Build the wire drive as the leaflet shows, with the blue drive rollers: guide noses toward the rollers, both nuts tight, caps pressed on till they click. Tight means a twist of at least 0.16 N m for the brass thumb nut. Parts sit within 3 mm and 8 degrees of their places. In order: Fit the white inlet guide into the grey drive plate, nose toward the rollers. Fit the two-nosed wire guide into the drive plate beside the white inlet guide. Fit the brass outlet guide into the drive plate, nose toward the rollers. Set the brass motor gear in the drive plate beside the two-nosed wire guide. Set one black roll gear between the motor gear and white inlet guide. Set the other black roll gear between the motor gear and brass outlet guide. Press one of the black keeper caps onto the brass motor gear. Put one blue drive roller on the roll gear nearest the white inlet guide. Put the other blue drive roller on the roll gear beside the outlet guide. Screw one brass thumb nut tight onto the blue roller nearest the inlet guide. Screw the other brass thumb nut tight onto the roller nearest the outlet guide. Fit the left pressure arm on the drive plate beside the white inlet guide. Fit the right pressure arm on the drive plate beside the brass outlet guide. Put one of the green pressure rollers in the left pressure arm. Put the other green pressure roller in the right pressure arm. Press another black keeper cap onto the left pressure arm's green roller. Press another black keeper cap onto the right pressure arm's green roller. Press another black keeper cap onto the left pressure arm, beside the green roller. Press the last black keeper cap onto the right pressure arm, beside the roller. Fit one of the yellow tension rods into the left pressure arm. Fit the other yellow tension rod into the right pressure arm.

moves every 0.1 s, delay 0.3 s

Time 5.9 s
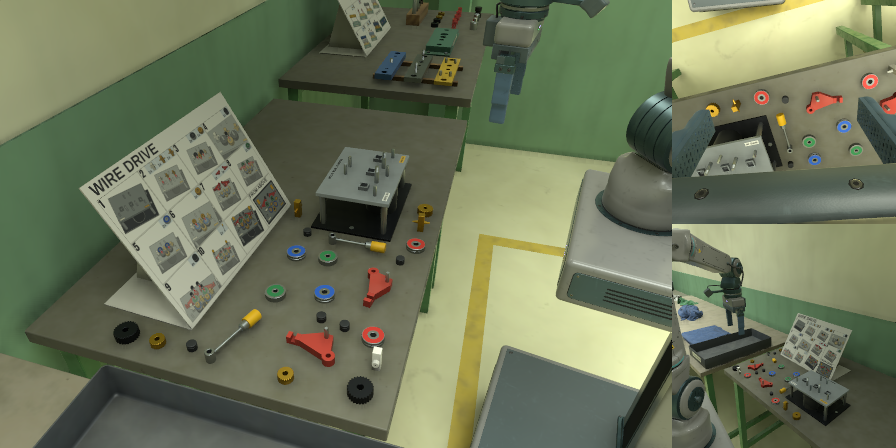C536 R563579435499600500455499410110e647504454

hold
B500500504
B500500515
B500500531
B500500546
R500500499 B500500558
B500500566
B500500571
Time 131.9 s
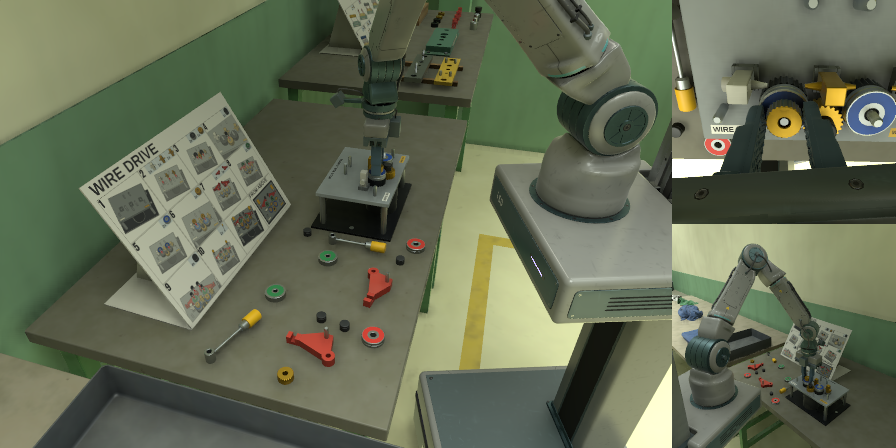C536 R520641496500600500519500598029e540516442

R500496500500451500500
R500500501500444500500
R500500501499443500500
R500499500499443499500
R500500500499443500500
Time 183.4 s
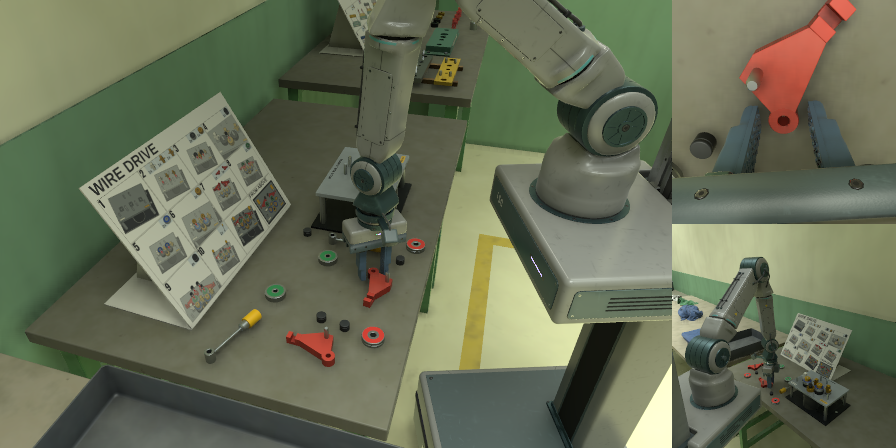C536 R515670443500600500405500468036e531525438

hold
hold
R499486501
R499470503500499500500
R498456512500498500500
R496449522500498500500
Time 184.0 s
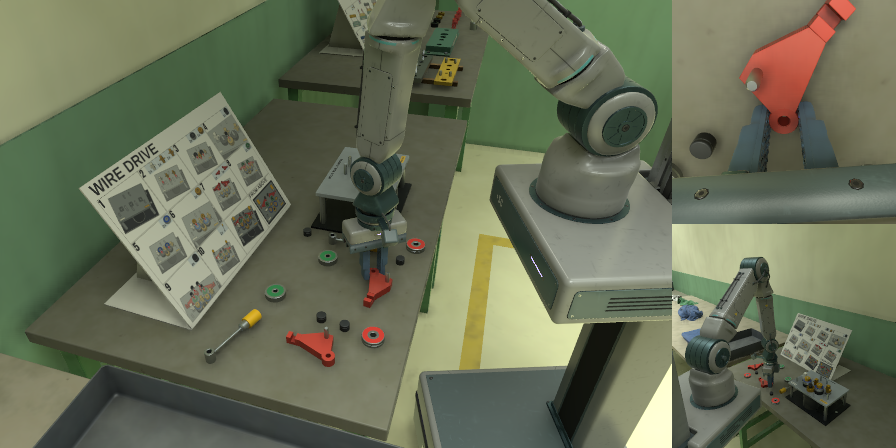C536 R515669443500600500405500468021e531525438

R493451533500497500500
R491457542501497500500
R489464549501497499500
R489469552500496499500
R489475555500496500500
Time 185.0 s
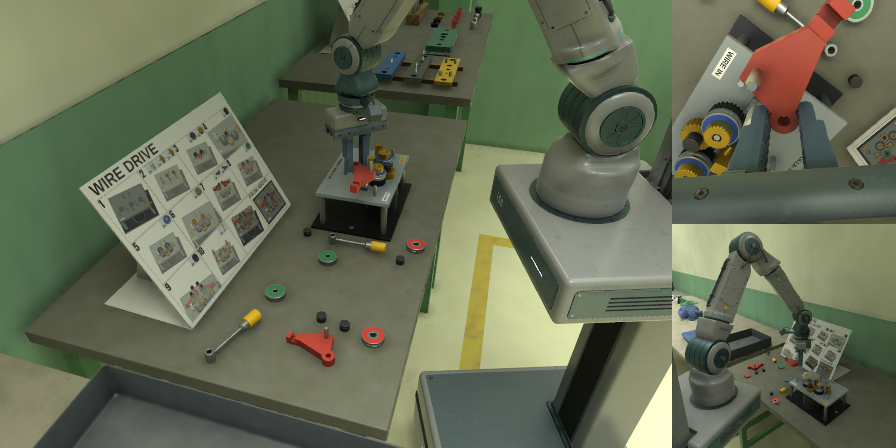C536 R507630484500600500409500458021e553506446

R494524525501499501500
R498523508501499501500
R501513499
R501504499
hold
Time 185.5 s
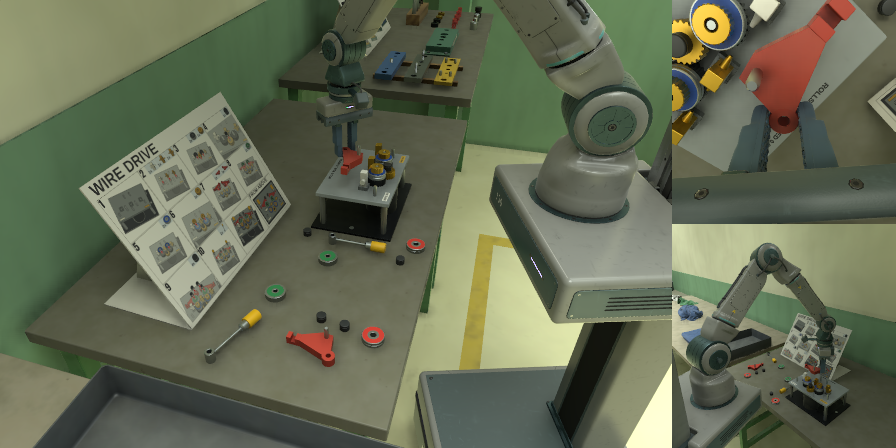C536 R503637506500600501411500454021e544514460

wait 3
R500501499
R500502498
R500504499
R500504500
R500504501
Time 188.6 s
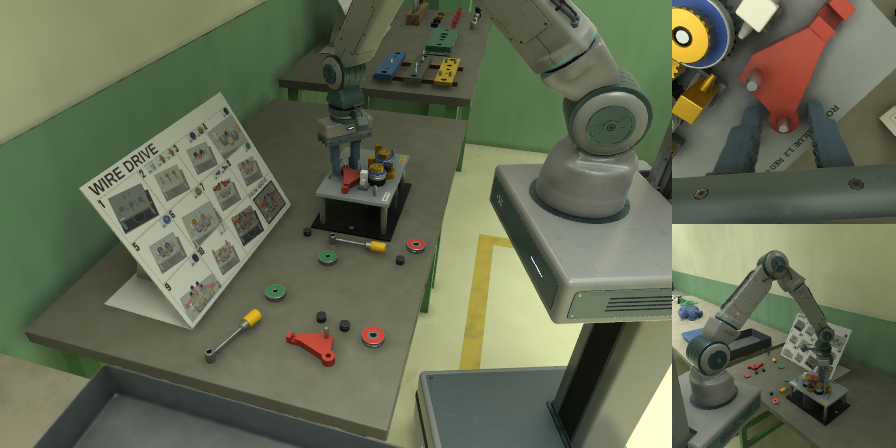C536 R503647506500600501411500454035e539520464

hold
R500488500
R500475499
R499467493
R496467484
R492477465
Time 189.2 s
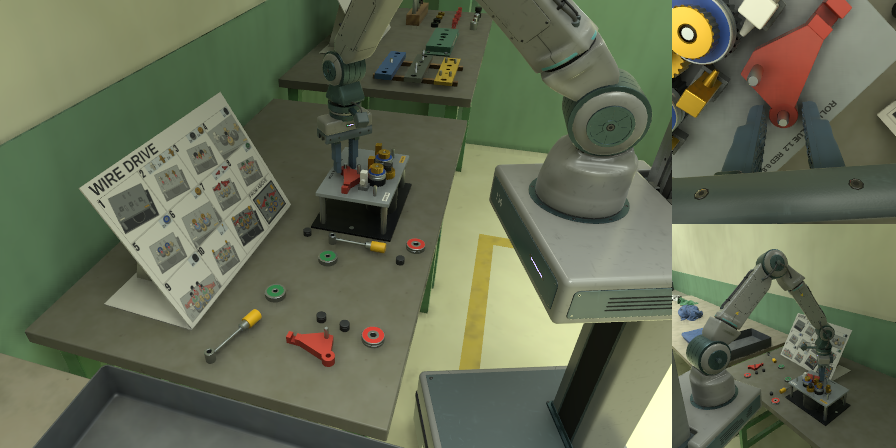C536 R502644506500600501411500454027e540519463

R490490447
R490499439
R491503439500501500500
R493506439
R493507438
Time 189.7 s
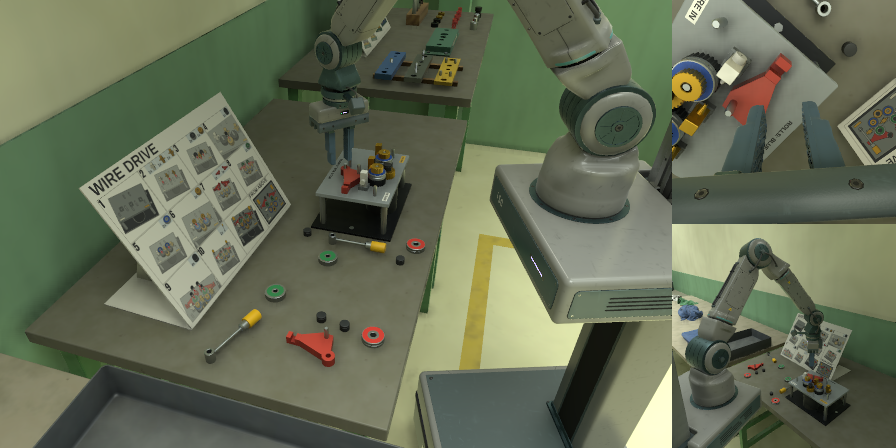C536 R499632488500600501411500454027e547511451

R494509438
R495510439
R496511440
R497512440
R498514440500501500500
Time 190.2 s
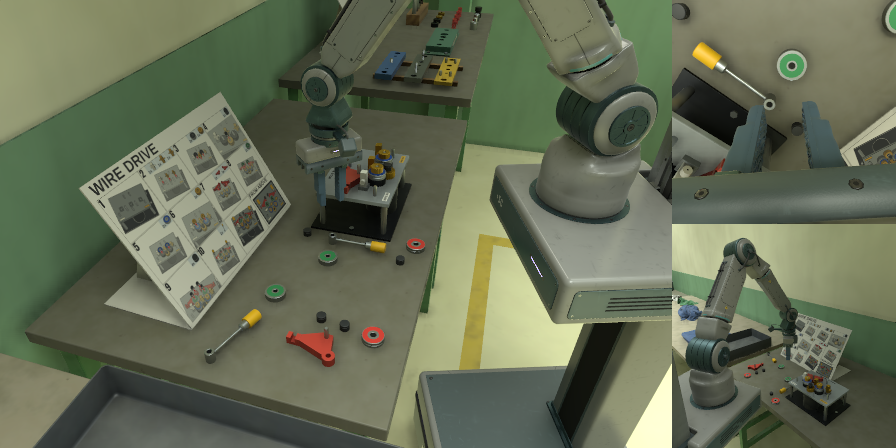C536 R495636454500600501411500455027e547510434

R499515439
R500516440
R501516441
R501518441
R502521444
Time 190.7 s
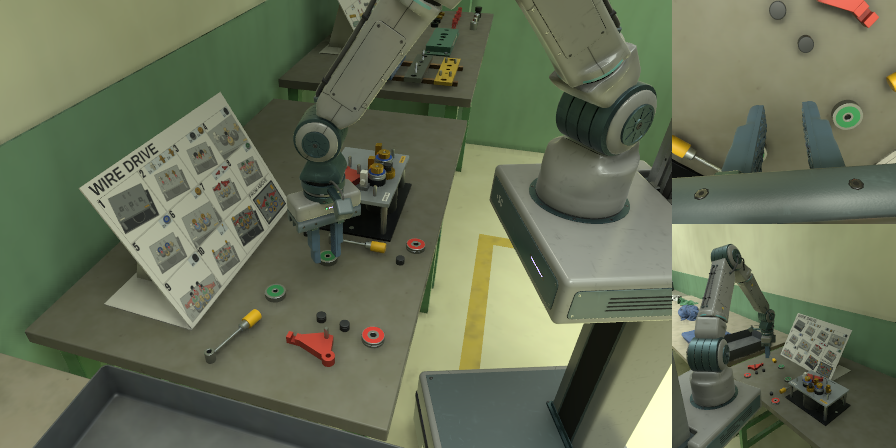C536 R493643420500600501410500456027e547515416

R503522456
R503519471
R501511486
hold
R500500500
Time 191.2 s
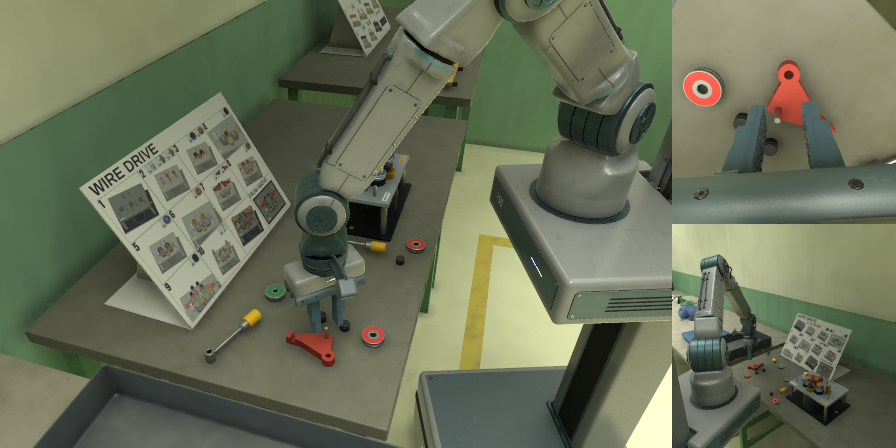C536 R494654392500600501410500456027e547525399

hold
R500501500499501500509
R500509500
R500519500
R500525500
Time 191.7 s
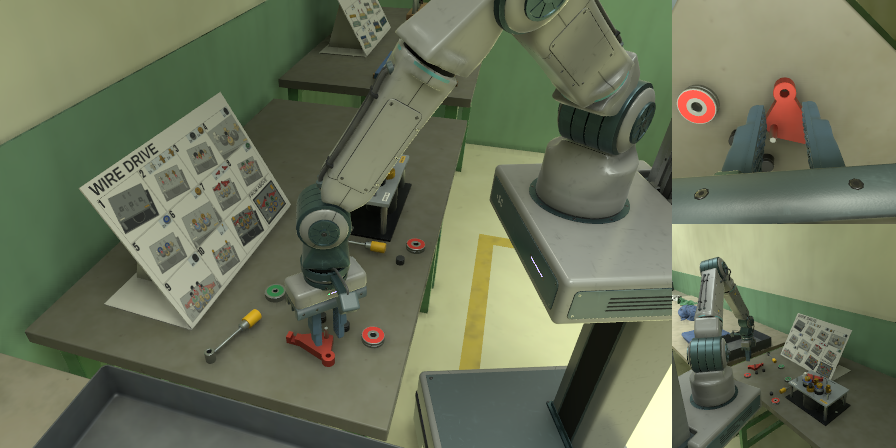C536 R494656390500600500410500456027e546527396

R500525500
R501521501
R501514501
R500507500
hold
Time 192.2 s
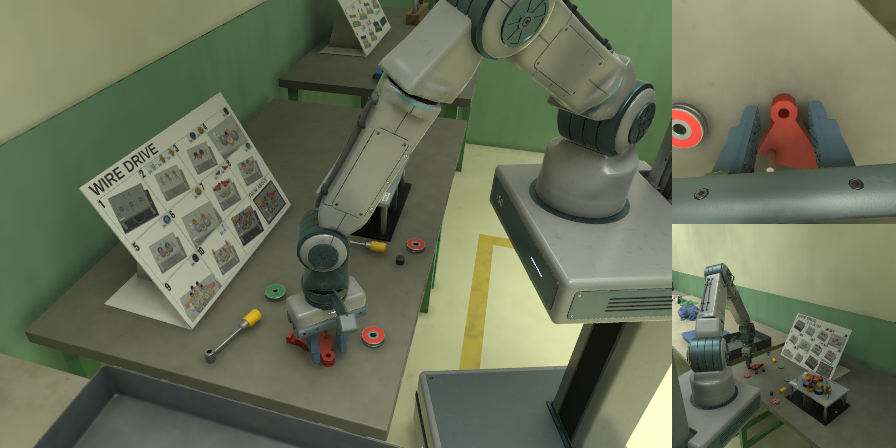C536 R494668390500600500410500457036e540535395

hold
hold
R500500500500501500464
hold
hold
hold
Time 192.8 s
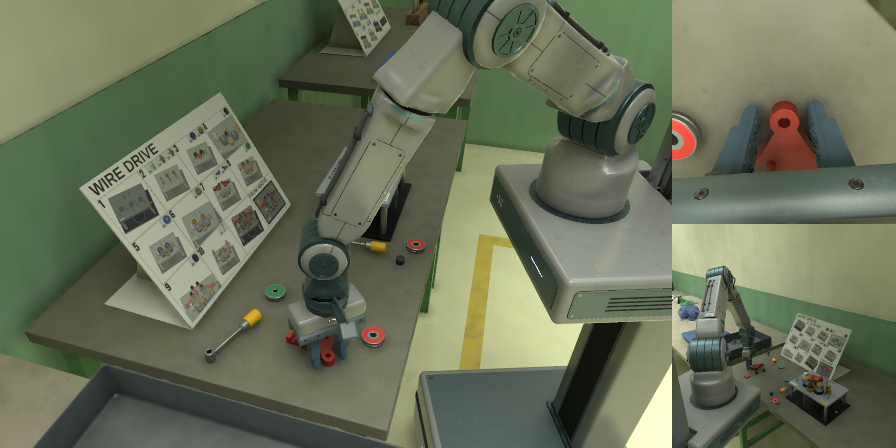C536 R494670390500600500410500457036e539536395

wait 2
R500485501500501500500
R499469505500504500500
R497459519500509500500
R496457535500513500500
R494460546500516500500
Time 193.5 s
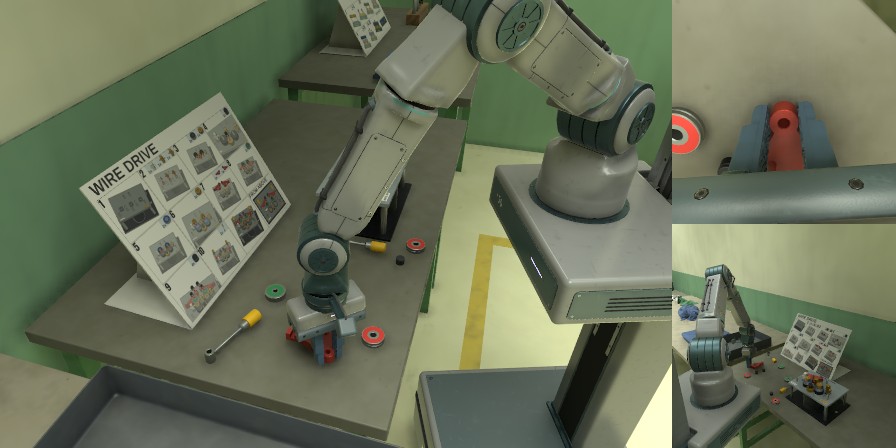C536 R494663391500600499408499460021e542531396

R495466552501518500500
R496473556501520500500
R498477557501521500500
R499479559500522500500
R500481559500522500500
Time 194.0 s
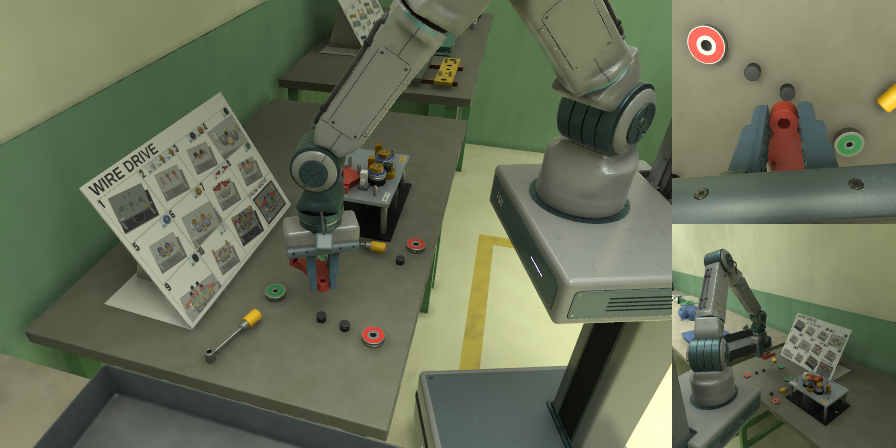C536 R492644415499600500401499490021e548518409

R502484560501523500500e499494518
R503486560501523500500e497497517
R504487560500523500500
R505489561500523500500
R507491561501523500500
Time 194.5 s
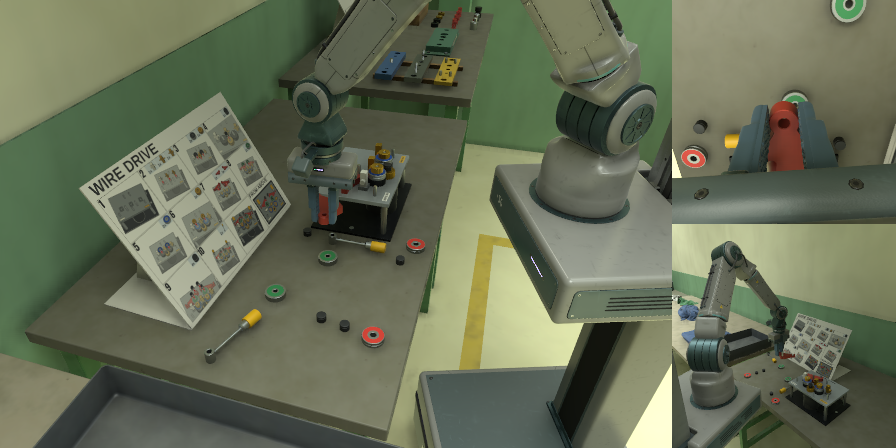C536 R493634448499600500405499532021e548513421

R508492561501522500500
R510494561501521500500
R511496561500521500500
R512498560500520500500
R514502559501517500500
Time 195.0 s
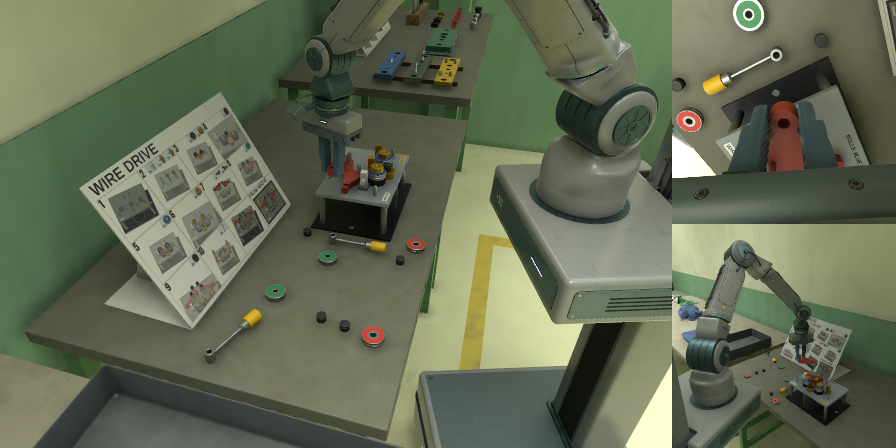C536 R497630478499600500425499566021e545513431

R515509555501515500500
R514517546500512500500
R508522527500507500500
R503522509501503500500
R501513500
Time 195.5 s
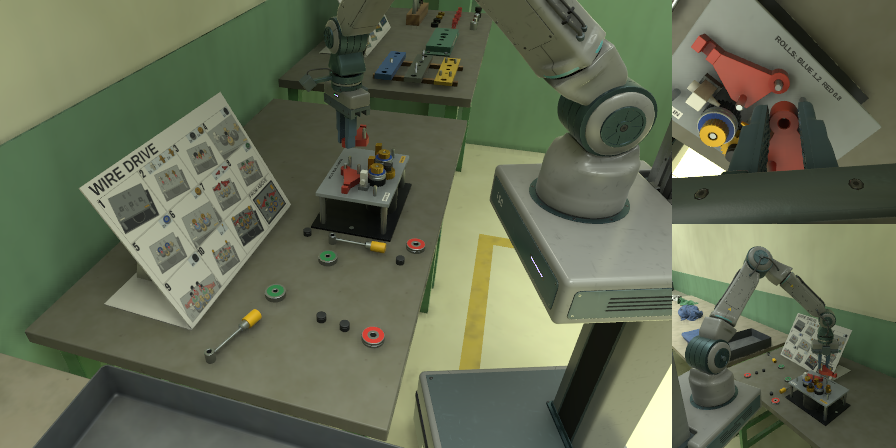C536 R504632510499600500451499587021e538518447

R501504499
hold
hold
hold
hold
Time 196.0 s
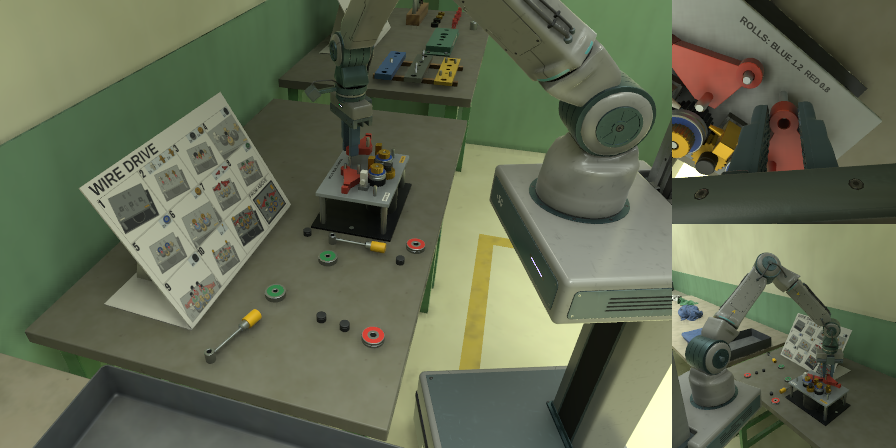C536 R506639514499600501455499589021e534523453

R499501500
R498503499
R498504499
R500504499
R501504500
R501505500
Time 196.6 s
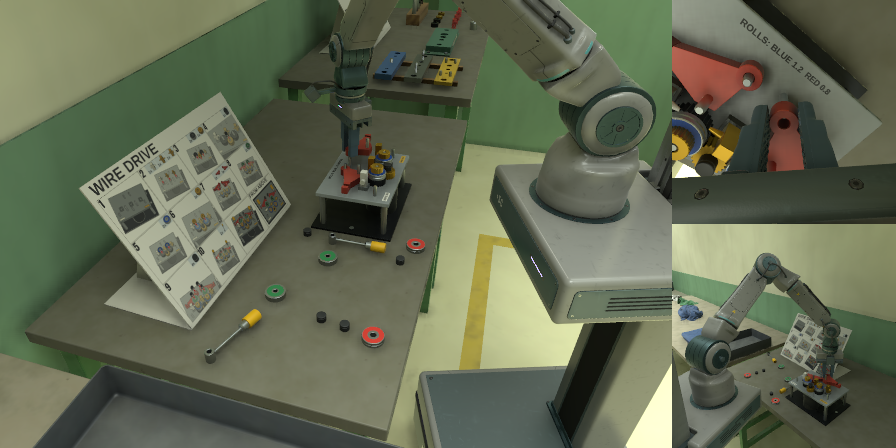C536 R505640514499600501454499589021e533524453

R500505500
R500505500
R500504500
R500504500
R500504500
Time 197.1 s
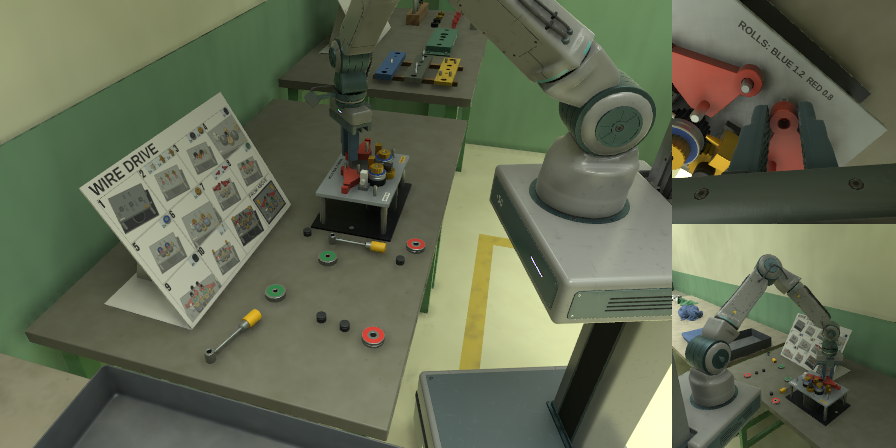C536 R505643514499600501454499589021e532525454

R500505500
R500505500
R500505500
R500504499
R500504499
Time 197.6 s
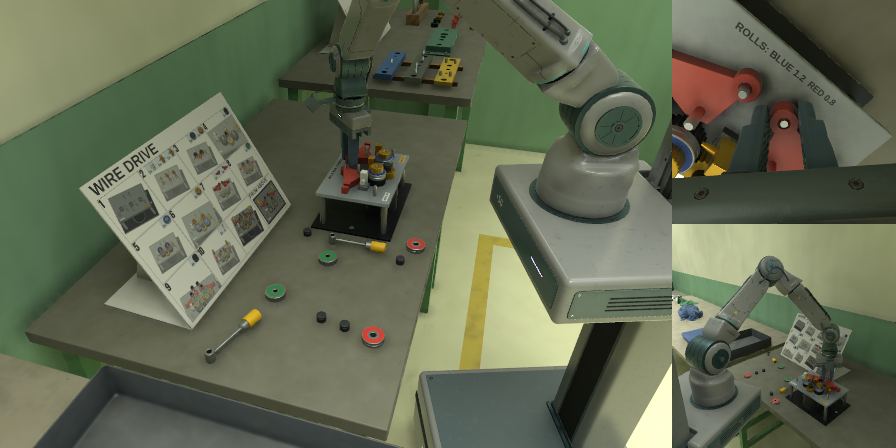C536 R505645514499600501454499589021e531527455

R500504500
hold
hold
R500500500
hold
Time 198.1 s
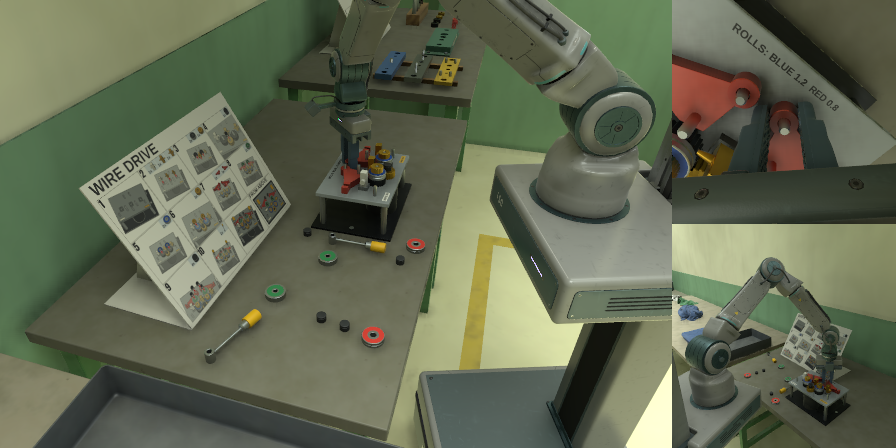C536 R505647514499600501455499589021e530528456

hold
hold
R500500500500500500515
R500500500500500500506
hold
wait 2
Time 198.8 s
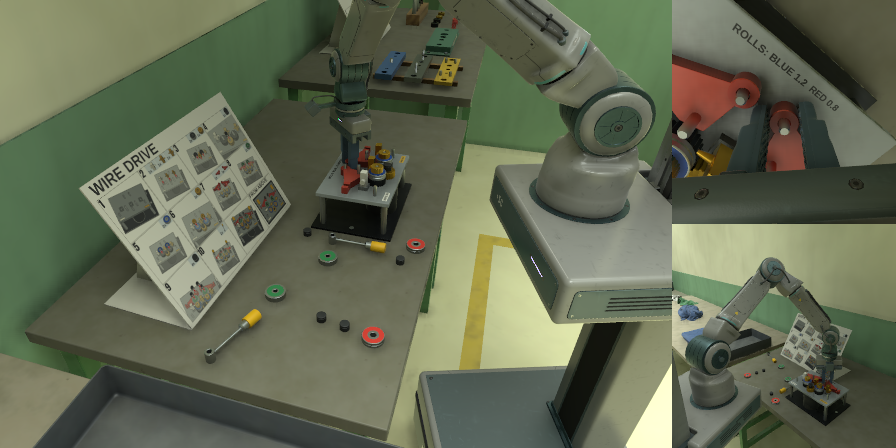C536 R505647514499600501454499589035e530528456

hold
R500489500
R500477499
R499468496500499500500
R496466491500496500500
R488473474500491500500
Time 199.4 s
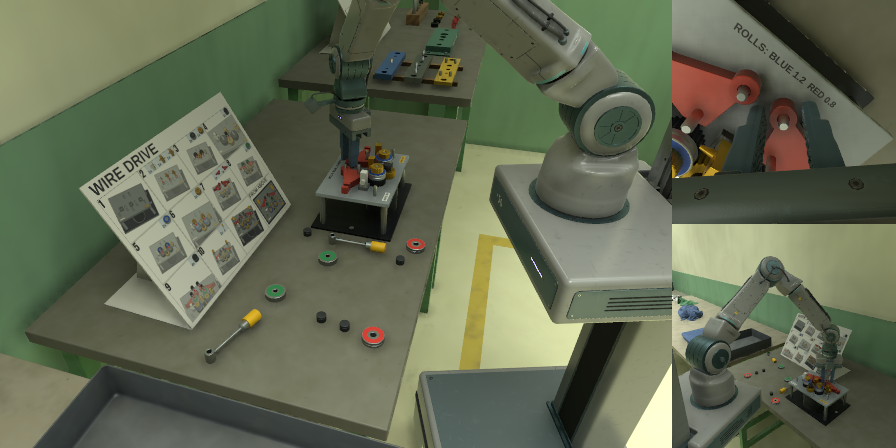C536 R505644514499600501454499589027e531527455

R481483456500486500500
R477493447500483499500
R477500446500481499500
R477504446500479500500
R477506446499478500500
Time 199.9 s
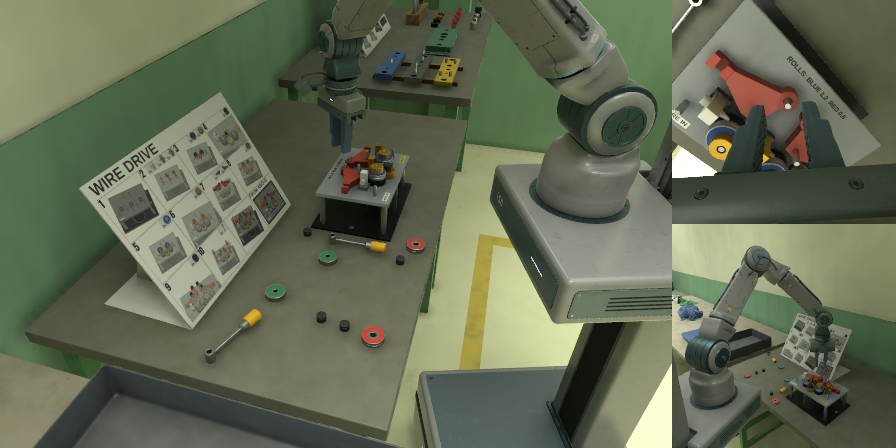C536 R499630500499600501441499581027e538518445

R477509446499477500500
R477512447500477500500
R477513447500477500500
R478515447499478499500
R478518449499478500500
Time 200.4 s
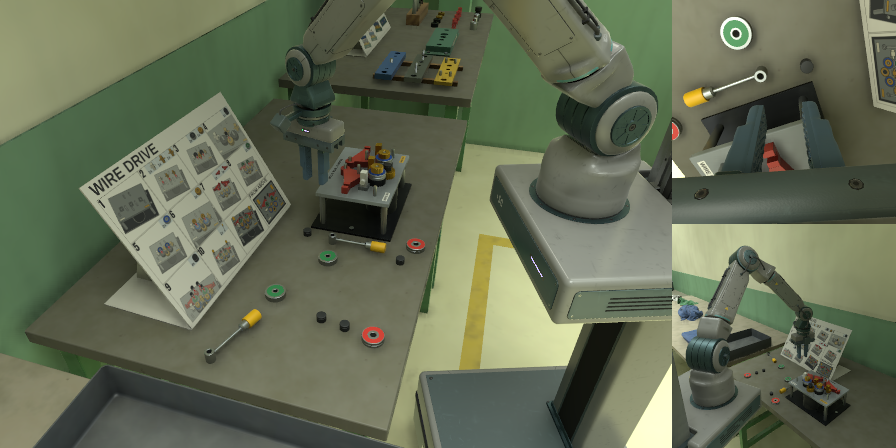C536 R485635467499600501411499546027e539518429

R478521450500479500500
R480526452500481500500
R482530456499484500500
R487530470499488500500
R492526483500492501500
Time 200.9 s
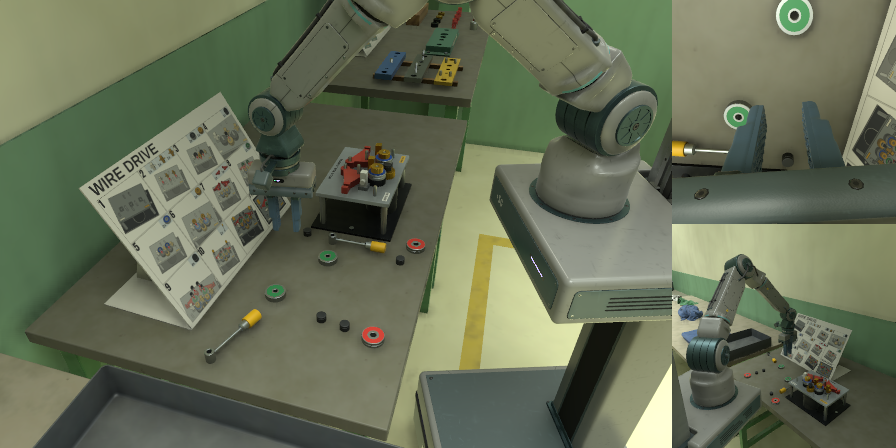C536 R474644442500600500401500511027e535525421

R497516493500496501500
hold
hold
hold
R500507500500500500527
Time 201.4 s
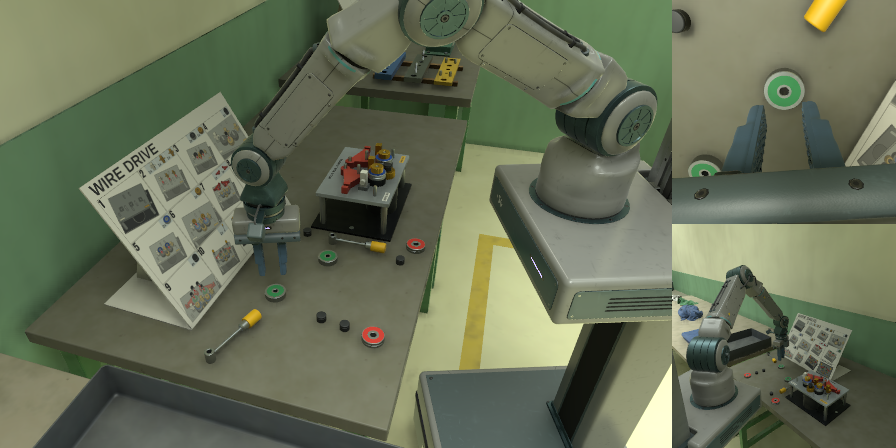C536 R468656430500600500400500494027e529536415

R500513501
R500517501
R500516501
R500517500
R500516500499500500500
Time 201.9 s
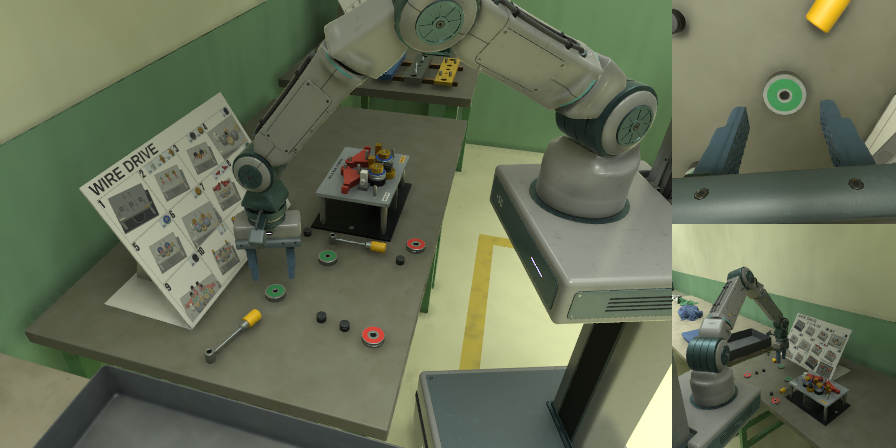C536 R468660430500600500400500494054e528537416

R500515500
R500512501
R501507500
hold
hold
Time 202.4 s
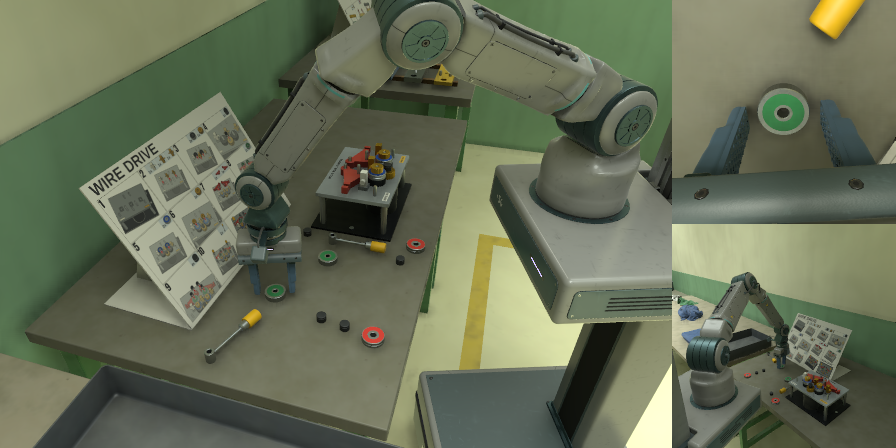C536 R468669430500600499400500494054e524543417

hold
R499500500500500500460
R500500500500500500460
R500500500500500500460
R500500500500500500490
R500500500500500500490
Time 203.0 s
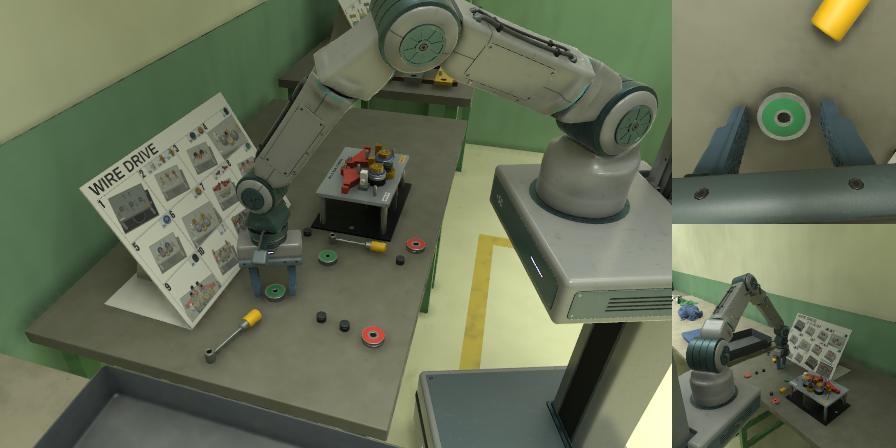C536 R468670430500600499400500494041e523544417

R500500500500500500490
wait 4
R500487501500498500500
R502473504500496500500
R509463514500491500500
R515459525500486500500
R519461535500482500500e519464521
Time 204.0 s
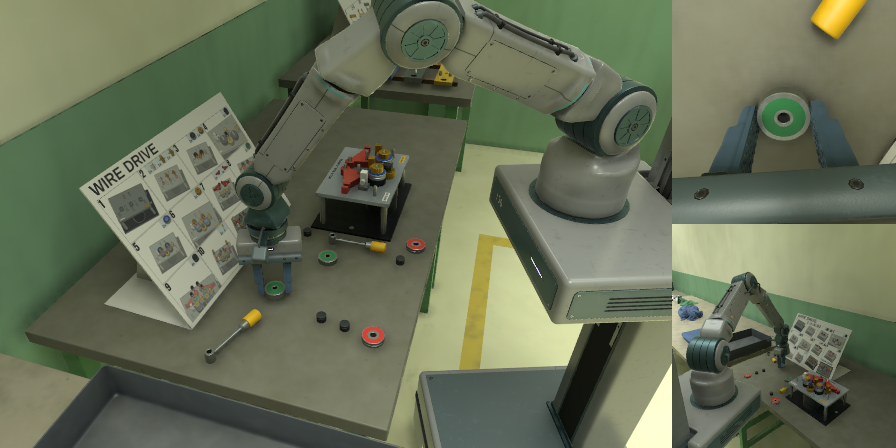C536 R468666431500600499400500492039e524543417

R523466540500479499500
R525470541500478499500
R525473543500477500500
R526476545500476500500
R527479545500475499500
